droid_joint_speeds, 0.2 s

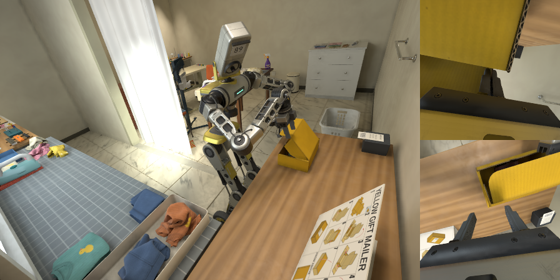R joints 65 27 -53 114 66 -109 72, 429 -79 234, 24 14 -96, 0 99 14, 64. L joints 64 45 -120 123 -36 -88 114, 443 159 109, 98 -3 -18, 4 100 3, 2. Torso joints 419. Base. Camera 677 -975 773, -56 64 -52, 80 58 -15

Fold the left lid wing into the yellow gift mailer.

[0.96, -0.95, -1.15, -1.44, 0.88, 0.09, 0.27, 0.42, 0.01, 0.01, 0.00, 0.02, 0.01, 0.00, -0.01, 1.00, -0.006, 0.000, 0.000, 0.00]
